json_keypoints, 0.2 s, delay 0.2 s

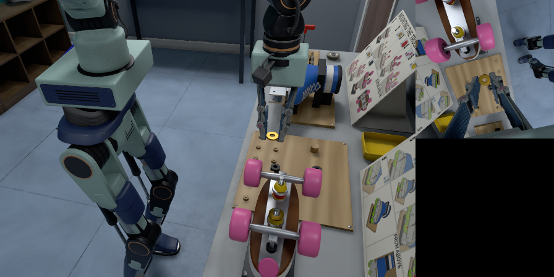R 480 -185 262, 1 1 -100, -100 8 -1, 24. Base. Camera 462 -741 684, -17 76 -63, 98 18 -4
{"arm": {"points": [479.0, -185.9, 381.6, 501.9, -187.0, 261.8, 457.8, -183.3, 261.4]}, "base": [0.0, 0.0, 0.000]}

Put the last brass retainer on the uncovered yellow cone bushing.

{"arm": {"points": [495.5, -272.9, 403.0, 506.2, -273.6, 283.1, 486.3, -271.9, 283.0]}, "base": [0.0, 0.1, 0.000]}
